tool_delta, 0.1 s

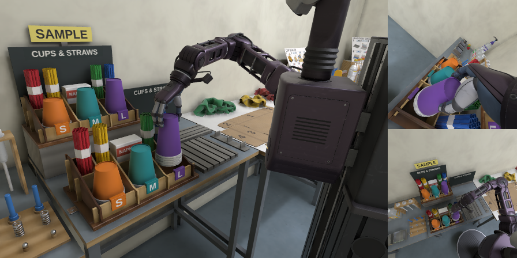R -63 269 687, -1 100 0, -72 -1 -69, 53, tips 13 3 105, 20 68 106, 5 69 105, -8 35 49, -18 34 44. Base. Camera 452, 2 39 92, 100 -5 0

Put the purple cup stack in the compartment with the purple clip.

R500500530500500500485t500507500i500496500m500497499r500499500l500500500 B500500500
